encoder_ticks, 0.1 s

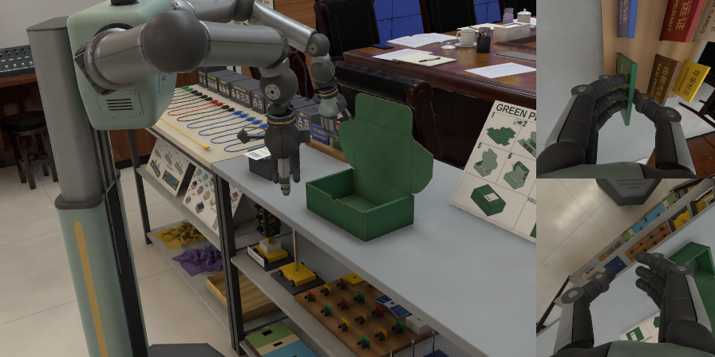R joints 115 57 -117 129 -67 10 71, 417 -215 212, 0 18 -98, 0 98 18, 28, tips 0 -24 145, 23 23 146, 0 22 147, -23 22 146. L joints 98 61 -124 89 -55 -10 -29, 571 482 81, 23 15 -96, 80 53 28, 4, tips 0 13 145, 23 -9 147, 0 -9 147, -23 -9 146. Torso joints 785. Base. Camera 484 -1455 738, -8 92 -38, 100 6 -7
3360,2691,711,3518,1287,2162,2861,28,0,-24,145,23,23,146,0,22,147,-23,22,146,3160,2744,638,3061,1424,1934,1720,4,0,13,145,23,-9,147,0,-9,147,-23,-9,146,785,0,0,2048

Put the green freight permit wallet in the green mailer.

3360,2692,711,3519,1287,2161,2860,28,0,-23,144,23,23,146,0,22,147,-23,21,146,3191,2758,651,3081,1384,1938,1722,0,0,3,140,23,-3,144,0,-4,145,-23,-3,144,785,0,0,2048
